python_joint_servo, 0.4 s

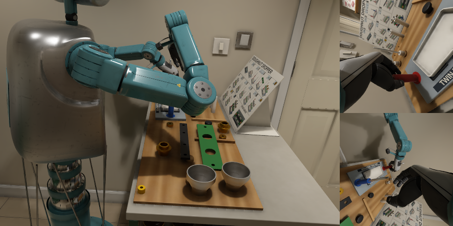R joints 77 26 -42 120 65 -93 -8, 469 -60 270, 42 -6 -91, 25 97 5, 42, tips 15 18 124, 21 75 125, 4 75 125. L joints 68 39 -62 105 32 -79 18, 587 208 100, 23 39 -89, -87 50 0, 17, tips 14 -28 124, 20 -60 126, 3 -61 126. Torso joints 300. Base. Camera -124 -943 532, 49 77 -41, 86 -51 7
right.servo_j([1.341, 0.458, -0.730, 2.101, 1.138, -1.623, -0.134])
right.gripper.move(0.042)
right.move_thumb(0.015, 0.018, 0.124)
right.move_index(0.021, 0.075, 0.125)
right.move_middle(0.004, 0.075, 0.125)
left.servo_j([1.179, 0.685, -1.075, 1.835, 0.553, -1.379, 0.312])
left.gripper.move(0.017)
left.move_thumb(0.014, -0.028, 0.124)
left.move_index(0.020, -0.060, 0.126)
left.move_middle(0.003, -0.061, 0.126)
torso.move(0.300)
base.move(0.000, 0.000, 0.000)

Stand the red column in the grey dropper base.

right.servo_j([1.373, 0.355, -0.802, 2.018, 1.158, -1.564, -0.328])
right.move_middle(0.004, 0.076, 0.125)
left.servo_j([1.180, 0.684, -1.075, 1.836, 0.553, -1.380, 0.313])
left.gripper.move(0.002)
left.move_thumb(0.017, -0.054, 0.115)
left.move_index(0.020, -0.043, 0.119)
left.move_middle(0.004, -0.052, 0.122)
